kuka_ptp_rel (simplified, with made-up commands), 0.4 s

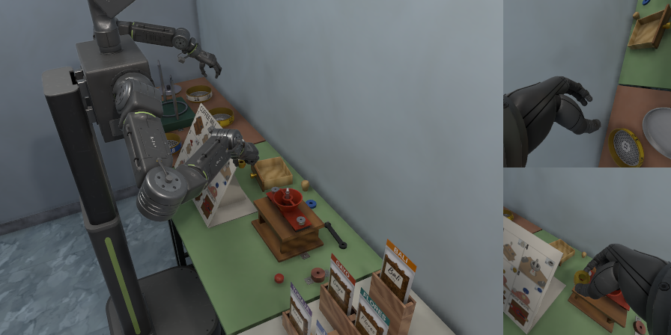R joints -36 72 12 142 55 -44 47, 345 -215 298, -8 41 -91, 99 17 -1, 13, tips 13 21 105, 13 58 106, 5 37 53, -9 36 47, -18 35 43. L joints 54 91 -67 113 73 -38 -9, 473 419 332, 16 25 -96, -84 54 0, 35, tips 13 -15 104, 20 -63 105, 6 -63 105, -8 -34 56, -18 -33 50. Torso joints 865. Base. Camera -57 -1264 1058, 31 76 -57, 91 -41 -5

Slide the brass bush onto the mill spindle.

R: PTP_REL {A1 11.51, A2 -4.62, A3 -8.49, A4 -6.27, A5 -10.62, A6 -5.82, A7 13.33}
R: GRIP(0.4)
L: PTP_REL {A1 0.01, A2 -0.09, A3 0.00, A4 -0.11, A5 0.03, A6 -0.03, A7 -0.06}
